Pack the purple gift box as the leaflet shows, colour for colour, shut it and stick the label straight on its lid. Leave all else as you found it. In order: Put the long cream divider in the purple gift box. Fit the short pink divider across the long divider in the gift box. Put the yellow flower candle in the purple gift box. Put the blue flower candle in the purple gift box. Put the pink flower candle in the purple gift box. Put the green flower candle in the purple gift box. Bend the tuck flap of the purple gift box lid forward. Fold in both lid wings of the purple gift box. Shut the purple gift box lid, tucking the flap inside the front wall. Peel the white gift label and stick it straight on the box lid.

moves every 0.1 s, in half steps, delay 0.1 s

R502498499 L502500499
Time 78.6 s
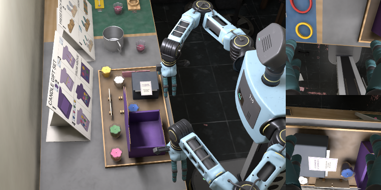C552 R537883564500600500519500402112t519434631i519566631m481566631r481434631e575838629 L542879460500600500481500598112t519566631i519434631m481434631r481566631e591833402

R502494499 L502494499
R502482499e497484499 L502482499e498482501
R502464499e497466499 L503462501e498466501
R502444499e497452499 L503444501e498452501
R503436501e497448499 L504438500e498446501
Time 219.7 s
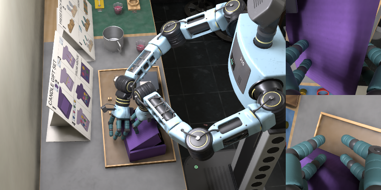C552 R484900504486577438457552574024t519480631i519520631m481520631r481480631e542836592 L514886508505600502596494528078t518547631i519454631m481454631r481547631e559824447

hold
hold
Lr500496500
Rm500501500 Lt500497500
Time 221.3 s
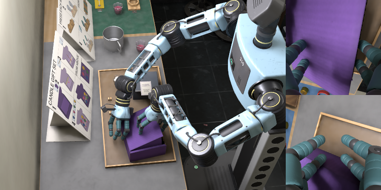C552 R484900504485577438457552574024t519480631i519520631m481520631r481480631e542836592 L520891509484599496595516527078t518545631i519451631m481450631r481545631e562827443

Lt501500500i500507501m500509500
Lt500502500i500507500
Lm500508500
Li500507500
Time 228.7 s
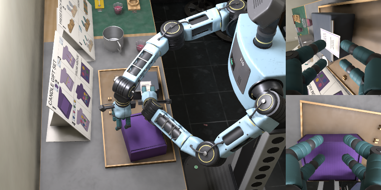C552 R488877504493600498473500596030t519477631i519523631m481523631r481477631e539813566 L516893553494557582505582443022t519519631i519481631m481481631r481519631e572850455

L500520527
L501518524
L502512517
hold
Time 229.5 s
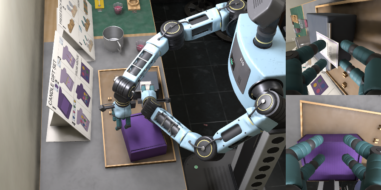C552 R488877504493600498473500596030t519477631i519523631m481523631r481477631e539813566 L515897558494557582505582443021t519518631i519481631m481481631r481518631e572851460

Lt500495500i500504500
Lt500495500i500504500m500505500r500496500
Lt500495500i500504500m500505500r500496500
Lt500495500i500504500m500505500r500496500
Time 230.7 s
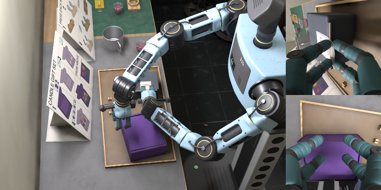C552 R488877504493600498473500596030t519477631i519523631m481523631r481477631e539813566 L515897558494557582505582443000t519505631i519489631m481491631r481507631e572851460

Lt500489495i500518492m500520491r500487493
Lr500486493
hold
Li500515493m500517492
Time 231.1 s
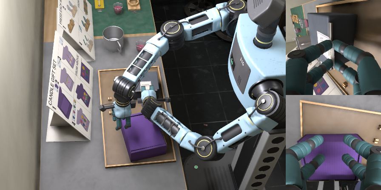C552 R488877504493600498473500596030t519477631i519523631m481523631r481477631e539813566 L515896558494557582505582443000t519504631i519492631m481493631r481506630e572851460

hold
hold
L504492498
L503480501
L504468503
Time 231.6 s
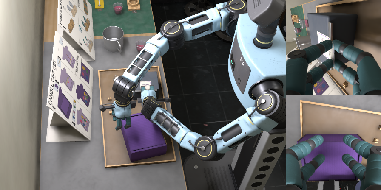C552 R488877505493600498473500596030t519477631i519523631m481523631r481477631e539813566 L515896559494557582505582443000t519504631i519492631m481494631r481506630e572851459

L503458505
L504450512
L500444518
L499438521500498500500
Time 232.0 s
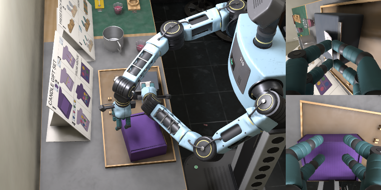C552 R488877504493600498473500596030t519477631i519523631m481523631r481477631e539813566 L515889559494557582505582443000t519503630i519492631m481494631r481506630e570849458

L501434515500492500500
L504448489500472500500
L506468459500448500500
L510486435500430500500
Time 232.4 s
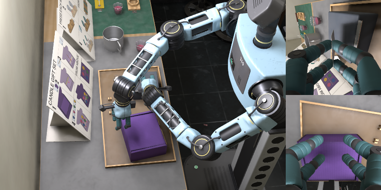C552 R488877505493600498473500596030t519477631i519523631m481523631r481477631e539813566 L515880560487558580510581443000t519503630i519492631m481494631r481506630e570847454

L513494427500420500500
L513498422501416502500
L507502420501414502500
L504504415501412502500
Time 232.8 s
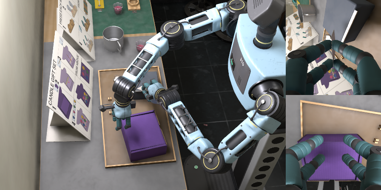C552 R488877504493600498473500596030t519477631i519523631m481523631r481477631e539813566 L516880548454559567533581452000t519503630i519492631m481494631r481506630e582855446

L503506411501412502500
L504506411501410502500
R504498503 L506508410501410502500
R515500504 L507514411501410502500
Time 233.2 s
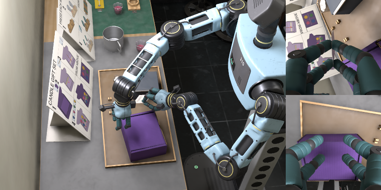C552 R488877504493600498473500596030t519477631i519523631m481523631r481477631e539813566 L516880533428558539551582473000t519503630i519492631m481494631r481506630e597864450

R530504505 L509518415499410503500
R549508509 L511522419499414503500t500492496i500516492m500517491r500487493e544526561
R563510509501500502500 L513524424497418504500e531520558
R563510509 L513520440497434504500
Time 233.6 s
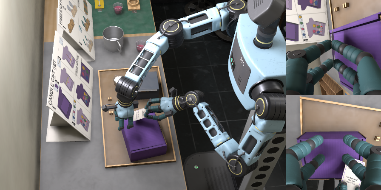C552 R492878505492600498473500596030t519477631i519523631m481523631r481477631e537813572 L516883518418557501557582500000t519503630i519492631m481494631r481506630e606869458

R553508507 L510518457497450504500
R534506505 L507512474498470501500
hold
hold
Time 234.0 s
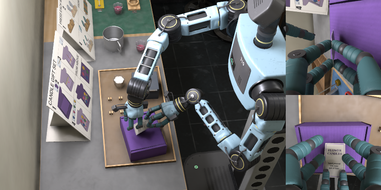C552 R500879506491600498473499596030t519477631i519523631m481523631r481477631e536814576 L517885511419555479553583515000t519503630i519492631m481494631r481506630e608870463

hold
R504498500
hold
hold
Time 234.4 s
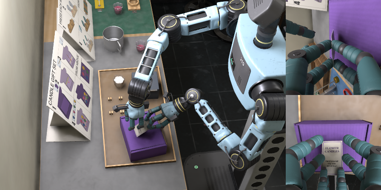C552 R501880506492600498473499596030t519477631i519523631m481523631r481477631e536814576 L518886510420555477553583515000t519503630i519492631m481494631r481506630e608870464

R505510502t500504500i500495500m500495500r500505500 L500508504498502501500
R508524503 L501516506499504503500
R511542504t500504500i500495500m500495500 L501524506
R515554504497502499500t500504500i500495500m500495500r500505500 L502528504500504500500
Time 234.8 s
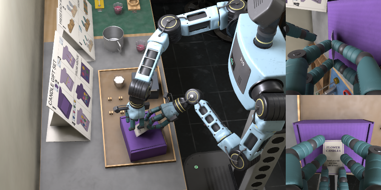C552 R501883506492600498473500596022t519480631i519519631m481519631r481481631e536815577 L517888511419555478553584514000t519503630i519492631m481494631r481506630e608870463

R515554504t500504500i500495500m500495500r500505500 L501528502500502500500
R513550504t500504500 L503524501
R509540504t500501500i500497499m500497499r500503499
R508532503t500505498i500492497m500492497r500508497
